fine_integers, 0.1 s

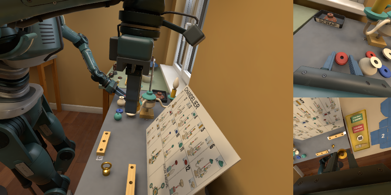R 368 -464 345, -1 0 -100, -32 -95 0, 29. L 460 222 35, 81 -20 -55, -24 -97 0, 41. Base. Camera 307 -727 483, 29 86 -42, 96 -26 12
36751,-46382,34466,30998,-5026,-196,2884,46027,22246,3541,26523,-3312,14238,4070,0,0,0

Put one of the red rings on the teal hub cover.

36743,-46383,34488,30999,-5026,-192,0,46107,22322,8183,26518,-3318,14263,3110,2,4,2
